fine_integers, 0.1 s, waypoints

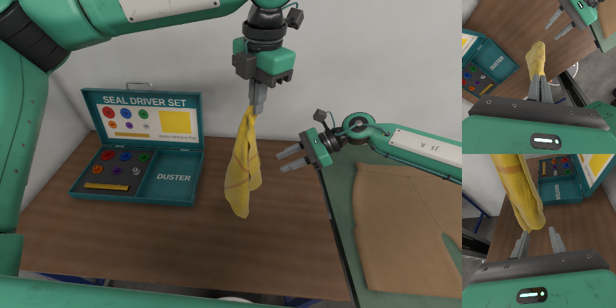R 531 -113 230, -11 81 -57, 99 14 0, 40. L 495 -15 441, 0 0 -100, -76 -65 0, 2. Base. Head 5 47. Camera 135 5 681, 67 6 -74, 9 -100 0
53085,-11269,23044,-15080,-17313,-7881,4041,49511,-1501,44070,28510,-13094,-40,193,0,0,0,896,8222

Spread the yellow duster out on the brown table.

54502,-10104,24590,-14782,-17495,-7718,4041,49467,-1578,44172,28517,-13071,-45,0,65,-32,5,915,8226
